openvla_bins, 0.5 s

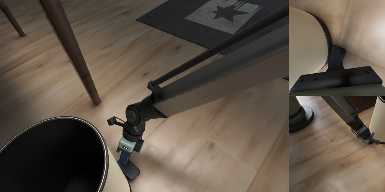R -77 239 659, -27 84 46, 30 -38 87, 0. Camera 681, -8 -64 -77

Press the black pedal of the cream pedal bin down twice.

127 119 117 128 128 128 1
